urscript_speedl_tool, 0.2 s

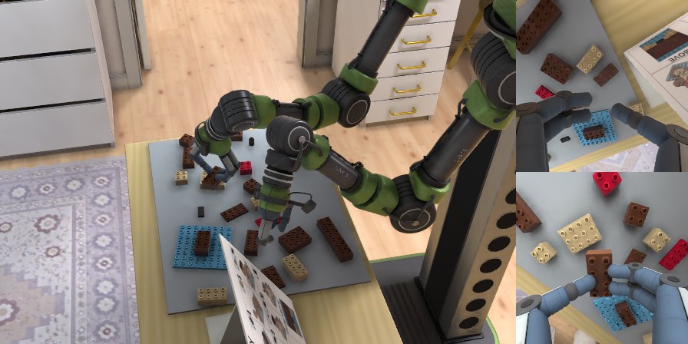R -105 1110 1172, 0 100 1, 90 0 -43, 14, tips 0 -16 129, 12 16 131, -12 15 130. L 33 1058 931, -1 100 0, -40 0 -92, 23, tips 0 20 129, 12 -20 130, -12 -20 130. Base. Camera 1200, 0 68 73, 100 0 0

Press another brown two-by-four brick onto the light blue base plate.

speedl(in_tool([-0.214, 0.115, -0.004, -0.01, -0.01, -0.63]), a=5) # right
rq_move(254) # right
set_thumb([0.000, 0.000, 0.000]) # right
set_index([0.000, 0.000, 0.000]) # right
set_middle([0.000, 0.000, 0.000]) # right
speedl(in_tool([0.130, 0.001, 0.033, 0.00, -0.03, 0.28]), a=5) # left
rq_move(207) # left
set_thumb([0.000, 0.000, 0.000]) # left
set_index([0.000, 0.000, 0.000]) # left
set_middle([0.000, 0.000, 0.000]) # left
set_base([0.000, 0.000, 0.00])
